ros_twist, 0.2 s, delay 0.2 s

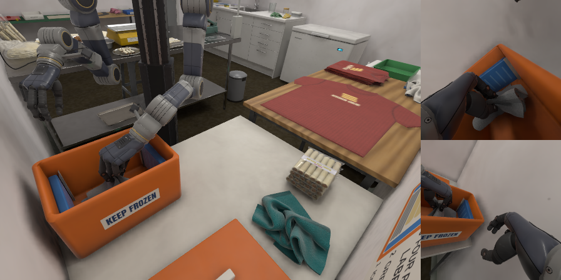R 438 -204 252, 30 0 -96, 96 -1 30, 46, tips 15 17 124, 24 77 125, 6 77 125, -10 40 66, -22 39 59. L 561 -17 126, 19 -23 -95, -62 73 -30, 6, tips 12 -28 125, 25 -47 125, 5 -52 126, -10 -43 56, -22 -42 51. Base. Camera 977 235 597, -78 5 -62, 2 100 5

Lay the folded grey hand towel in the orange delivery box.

right_twist: {linear: {x: 0.000, y: 0.000, z: 0.000}, angular: {x: 0.00, y: 0.00, z: 0.00}}
right_gripper: {position: 0.046}
right_thumb: {thumb_x: 0.000, thumb_y: 0.000, thumb_z: 0.000}
right_index: {index_x: 0.000, index_y: 0.000, index_z: 0.000}
right_middle: {middle_x: 0.000, middle_y: 0.000, middle_z: 0.000}
right_ring: {ring_x: 0.000, ring_y: 0.000, ring_z: 0.000}
right_little: {little_x: 0.000, little_y: 0.000, little_z: 0.000}
left_twist: {linear: {x: -0.050, y: 0.061, z: -0.109}, angular: {x: 0.44, y: 0.37, z: 0.00}}
left_gripper: {position: 0.000}
left_thumb: {thumb_x: 0.000, thumb_y: 0.000, thumb_z: 0.000}
left_index: {index_x: 0.000, index_y: 0.000, index_z: 0.000}
left_middle: {middle_x: 0.000, middle_y: 0.000, middle_z: 0.000}
left_ring: {ring_x: 0.000, ring_y: 0.000, ring_z: 0.000}
left_little: {little_x: 0.000, little_y: 0.000, little_z: 0.000}
cmd_vel: {linear: {x: 0.000, y: 0.000}, angular: {z: 0.00}}
